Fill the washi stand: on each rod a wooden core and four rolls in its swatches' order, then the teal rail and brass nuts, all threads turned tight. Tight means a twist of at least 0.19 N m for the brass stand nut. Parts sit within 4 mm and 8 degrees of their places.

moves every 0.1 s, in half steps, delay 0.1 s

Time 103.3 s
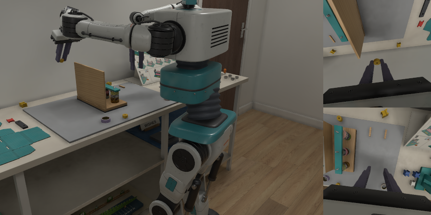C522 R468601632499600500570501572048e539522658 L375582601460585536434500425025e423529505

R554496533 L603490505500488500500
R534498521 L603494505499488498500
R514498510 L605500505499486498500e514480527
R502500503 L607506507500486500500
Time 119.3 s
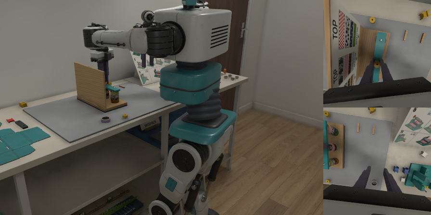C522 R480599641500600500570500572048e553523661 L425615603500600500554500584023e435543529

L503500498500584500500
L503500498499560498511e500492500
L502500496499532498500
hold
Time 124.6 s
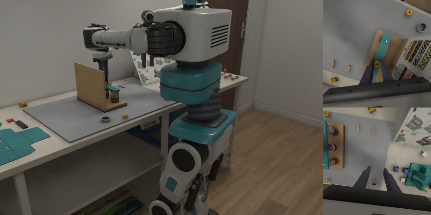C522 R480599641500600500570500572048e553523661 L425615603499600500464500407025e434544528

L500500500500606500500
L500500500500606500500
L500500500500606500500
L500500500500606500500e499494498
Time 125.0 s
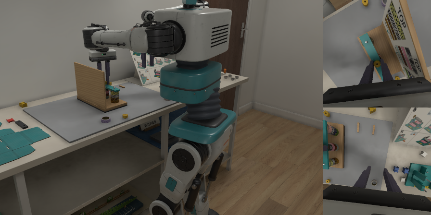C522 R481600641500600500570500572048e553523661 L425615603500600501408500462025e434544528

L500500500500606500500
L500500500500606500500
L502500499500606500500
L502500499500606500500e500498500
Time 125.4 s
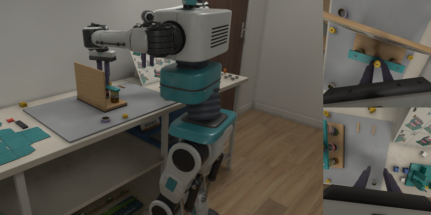C522 R480599641500600500570500572048e553523661 L425615603500600501409500541025e434543528

L502500499500606500500
L502500499500606500500
L502500499500606500500e500496500
L502500499500606500500
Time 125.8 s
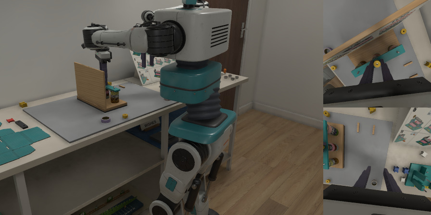C522 R480600641500600500570500572048e553523661 L425615603501600500467500594025e434544528

L502500499500606500500
L502500499500606500500
L502500499500604500500e500494500
L502500499500604500500
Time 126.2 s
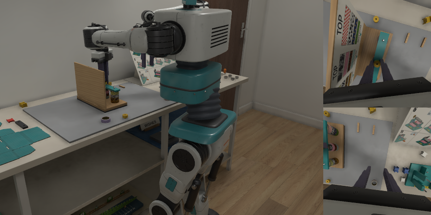C522 R480599641500600500570500572048e553523661 L425615603500600500546500589025e435544529

L502500499500602500500
L502500499500584500500
L502500499500560500510
L502500499500532500500
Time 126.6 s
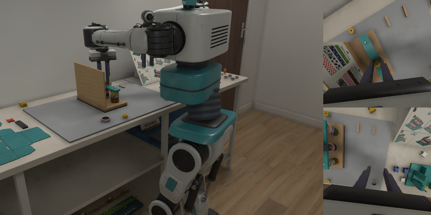C522 R480599641500600500570500572048e553524661 L425615603500600500592500540025e435543529

hold
hold
hold
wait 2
L500500500500478500500
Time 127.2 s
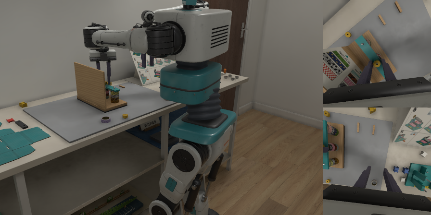C522 R481599641500600500570500572048e553524661 L425615603500600500595500532035e434543529

L500500500500452500500e501494504
L500500500500424500500
L500500500500404500500
L500502500500396500500
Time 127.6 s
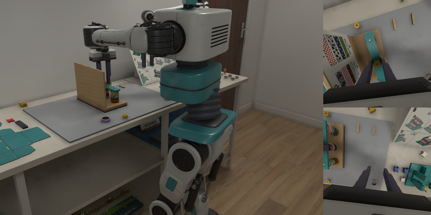C522 R481599641500600500570500572048e553523661 L425615603500600500572500569035e435543529

L500500500500394500500e499498498
L500498500500394500500
L498498501500396500500
L500500500500396500500e499496498
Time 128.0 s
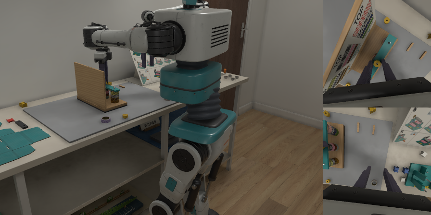C522 R481599641500600500570500572048e553523661 L425615603500600500499500600035e434543528

L500500500500394500500
L500500500500394500500
L500502500500394500500
L500500500500394500500e500498500
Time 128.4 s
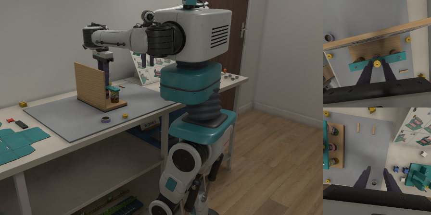C522 R481599641500600500570500572048e553523661 L425615603500600501427500569035e434543528

L500500500500394500500
L500500500500394500500
L502500499499396498500
L500498500500396500500e501498502
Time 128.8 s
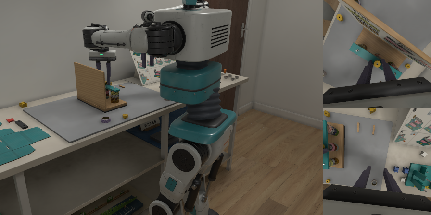C522 R481599641500600500570500572048e553523661 L425615603500600500400500494035e434544528

L500500500500394500500
L500500500500394500500e500494500
Re502498499 L500502500500394500500
L500498500500394500500
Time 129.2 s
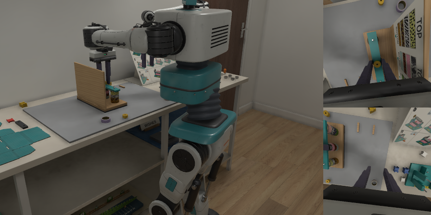C522 R481600641500600500570500572048e553524661 L425615603499600500435500424035e434543528

L500500500500394500500
L500502500500396500500
L500500500500396500500
L500500500500394500500
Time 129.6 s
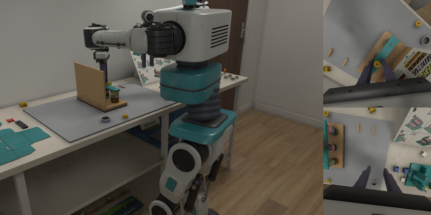C522 R481600641500600500570500572048e553523661 L425615603499600499511500401035e435544529

L500500500500398500500e501500497
L500500500501416502500
L500500500501440502500
L500500500500468500500
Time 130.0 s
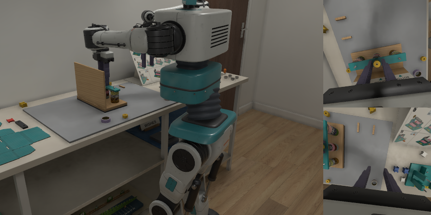C522 R481599641500600500570500572048e553523661 L425615603499600499572500430035e435544529

hold
hold
L500500500502502499465
hold
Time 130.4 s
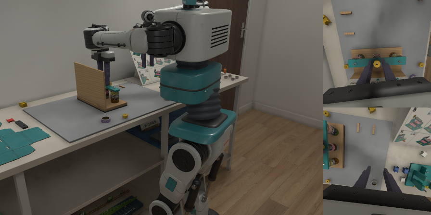C522 R481599641500600500570500572048e553523661 L425615603500600499578500437035e435544529

L500500500500500500500
hold
hold
hold
L502500499500504500500
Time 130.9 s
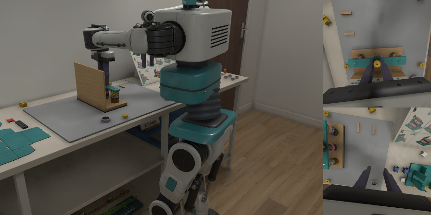C522 R480600641500600500570500572048e553523661 L425615603500600500578500437025e435545529

L502500499500522500500
L502500499500546500500e499496498
L502500499500574500500
L502500499500596500500
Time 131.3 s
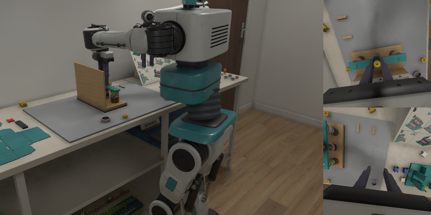C522 R480599641500600500570500572048e553522661 L425615603500600500565500424025e435544529

L502500499500606500500e498496501
L502500499500608500500
L502500499500606500500
L502500499500606500500
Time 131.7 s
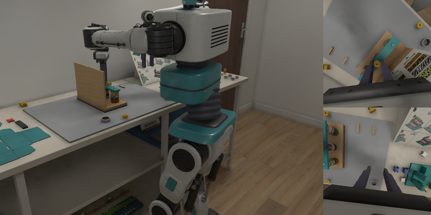C522 R481600641500600500570500572048e553523661 L425615603500600500494500400025e434544528

L502500499500606500500e498492501
L502500499500606500500
L502500499500606500500
L502500499500606500500
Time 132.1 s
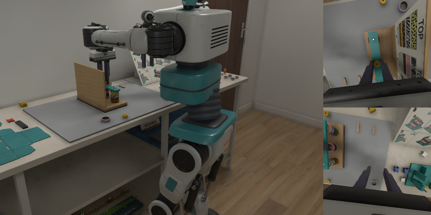C522 R481600641500600500570500572048e553523661 L425615603500600501424500436025e434543528

L502500499500606500500
L502500499498606501500e502496503
L502500499498606501500
L502500499500606500500
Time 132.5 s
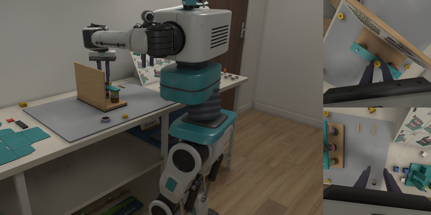C522 R480599641500600500570500572048e553523661 L425615603500600501401500511025e434543528

L502500499500606500500
L502500499500606500500e499492503
L502500499500606500500
L502500499500606500500
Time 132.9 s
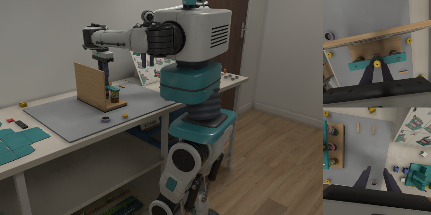C522 R480600641500600500570500572048e553523661 L425615603500600501440500580025e434543528

L502500499500606500500
L502500499500606500500
L502500499500606500500e501498502
L502500499500606500500
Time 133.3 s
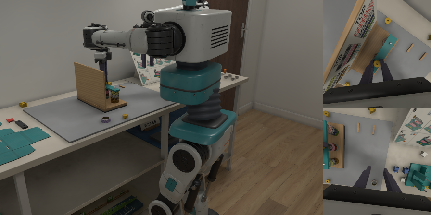C522 R480599641500600500570500572048e553523661 L425615603501600500517500599025e434544528

L502500499500606500500
L502500499500602500500e501496504
L502500499500582500500
L502500499500558500510
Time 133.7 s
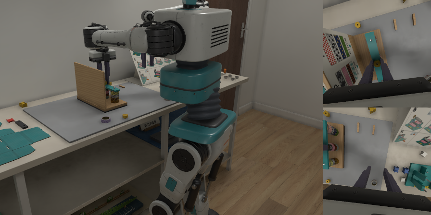C522 R480599641500600500570500572048e552522661 L425615603500600500583500556025e435543529

L502500499500532500509
hold
hold
hold
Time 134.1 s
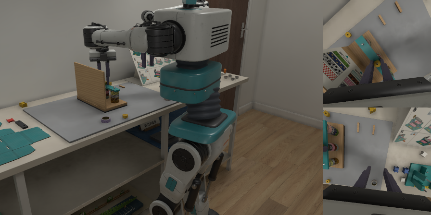C522 R480600641500600500570500572048e552522661 L425615603500600500595500531026e434543528

hold
hold
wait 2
L498500501500478500500
L498500501500452500500
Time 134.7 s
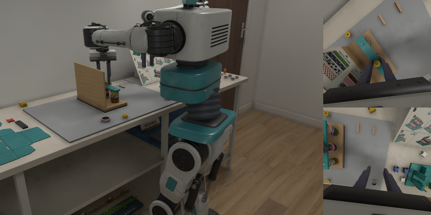C522 R481599641500600500570500572048e552522661 L426615603500600500595500532034e434543528

L500500500500424500500
L500500500500404500500e499496503
L500500500500396500500
L500498500500394500500
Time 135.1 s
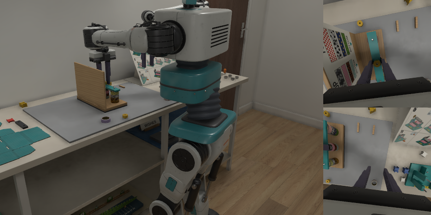C522 R481600641500600500570500572048e552523661 L425615603500600500565500576034e434543529

L502500499500394500500
L500502500500396500500e500500500
L500500500500396500500
L500498500500394500500
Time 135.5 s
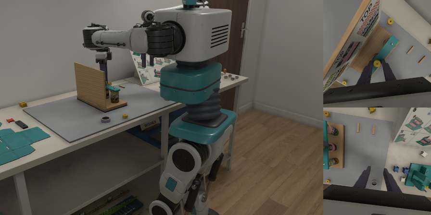C522 R480599641500600500570500572048e553522661 L425615603500600500490500599034e434544528

L500500500500394500500e499494503
L500500500500394500500
L500500500500394500500
L500500500499394498500
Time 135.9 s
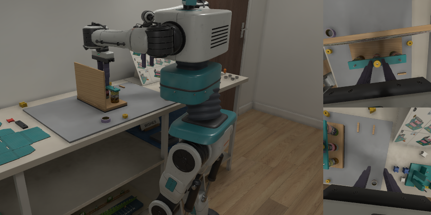C522 R481600641500600500570500572048e553523661 L425615603500600501421499561034e434543528

L500500500500394500500
L500500500500396500500e500498500
L500500500500396500500
L500500500500394500500
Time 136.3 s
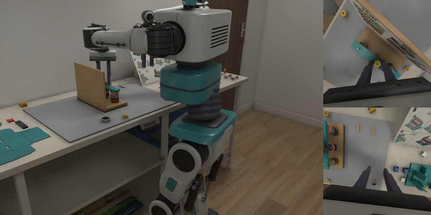C522 R480599641500600500570500572048e553523661 L425615603500600500401500485034e434544528

L500502500500394500500e501502502
L500500500500394500500
L500500500500394500500
L500500500500394500500e501500497
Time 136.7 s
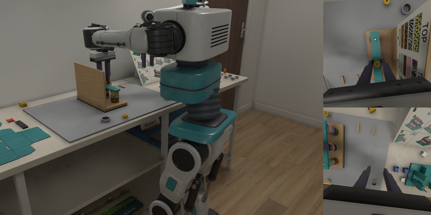C522 R480599641500600500570500572048e552522661 L425615603499600500443500417034e435544529

L500500500500394500500
L500500500500396500500e500494500
L500500500500396500500
L500498500500398500500
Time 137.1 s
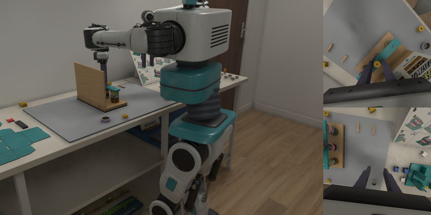C522 R481600641500600500570500572048e553523661 L425615603500600500521500402034e435544529

L500500500500416500500
L500500500500440500500
L500500500500468500500
hold
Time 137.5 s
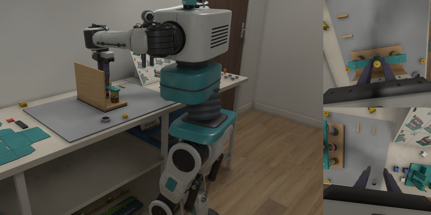C522 R480599641500600500570500572048e553523661 L425615603500600499575499434034e435544529

hold
L500500500501500502466
hold
hold
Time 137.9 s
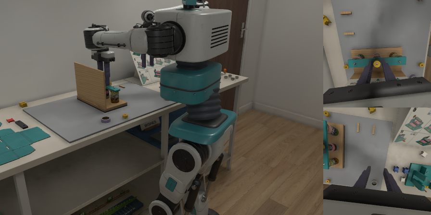C522 R480599641500600500570500572048e553523661 L425615603500600499578500437034e435544529

hold
hold
hold
L502500499499504498500
